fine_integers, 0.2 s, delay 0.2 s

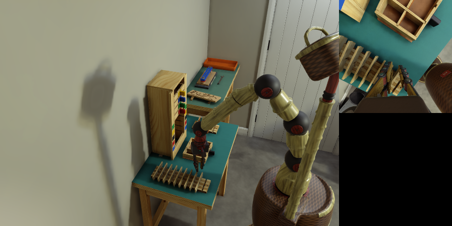R 502 174 71, 0 -1 -100, -63 -78 1, 19. Base. Camera -131 1192 1268, 53 -64 -56, -78 -62 -3
50172,17423,7096,29515,-10449,24,1900,0,0,0

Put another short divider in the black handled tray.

47675,21863,7051,27716,-14567,-89,1900,-17,15,0
